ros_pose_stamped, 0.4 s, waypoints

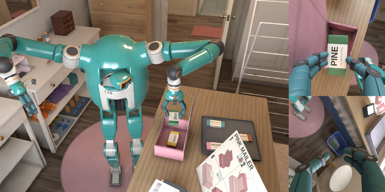R 404 -367 311, 35 35 -87, 72 50 49, 35, tips 0 -27 146, 12 25 147, -12 25 147. L 353 298 196, 15 2 -99, -17 -99 -4, 42, tips 0 30 145, 12 -29 146, -12 -29 146. Base. Camera 1282 114 1061, -78 3 -62, 6 100 -2
right_pose: {position: {x: 0.4041, y: -0.3673, z: 0.3115}, orientation: {x: 0.438, y: 0.862, z: 0.243, w: 0.077}}
right_gripper: {position: 0.0346}
right_thumb: {thumb_x: 0.0000, thumb_y: -0.0266, thumb_z: 0.1459}
right_index: {index_x: 0.0115, index_y: 0.0251, index_z: 0.1465}
right_middle: {middle_x: -0.0115, middle_y: 0.0251, middle_z: 0.1465}
left_pose: {position: {x: 0.3528, y: 0.2983, z: 0.1960}, orientation: {x: -0.994, y: 0.085, z: -0.073, w: 0.014}}
left_gripper: {position: 0.0425}
left_thumb: {thumb_x: 0.0000, thumb_y: 0.0304, thumb_z: 0.1451}
left_index: {index_x: 0.0115, index_y: -0.0292, index_z: 0.1464}
left_middle: {middle_x: -0.0115, middle_y: -0.0292, middle_z: 0.1463}
base: {forward: 0.0000, left: 0.0000, turn_left: 0.000}

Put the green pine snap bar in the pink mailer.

right_pose: {position: {x: 0.4041, y: -0.3674, z: 0.3115}, orientation: {x: 0.438, y: 0.862, z: 0.243, w: 0.077}}
right_thumb: {thumb_x: 0.0000, thumb_y: -0.0266, thumb_z: 0.1460}
right_index: {index_x: 0.0115, index_y: 0.0255, index_z: 0.1469}
right_middle: {middle_x: -0.0115, middle_y: 0.0255, middle_z: 0.1469}
left_pose: {position: {x: 0.3532, y: 0.3052, z: 0.1081}, orientation: {x: -0.982, y: 0.173, z: -0.078, w: 0.008}}
left_gripper: {position: 0.0288}
left_thumb: {thumb_x: 0.0000, thumb_y: 0.0139, thumb_z: 0.1410}
left_index: {index_x: 0.0115, index_y: -0.0162, index_z: 0.1433}
left_middle: {middle_x: -0.0115, middle_y: -0.0172, middle_z: 0.1433}
base: {forward: -0.0006, left: 0.0001, turn_left: 0.000}
